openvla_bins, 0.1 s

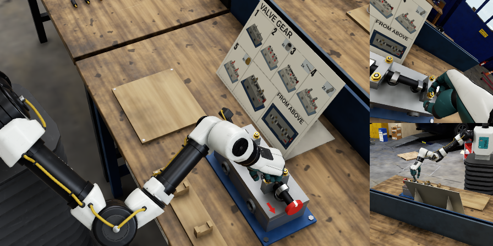R 199 135 1266, 0 64 77, 98 -16 13, 10, tips 16 30 124, 17 68 126, 7 43 74, -10 40 66, -22 39 59. Base. Camera 1197, 0 -64 -76

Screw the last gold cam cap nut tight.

128 124 132 130 133 122 19 128 128 128 128 128 128 128 128 128 128 128 128 128 128 128 128 128 128
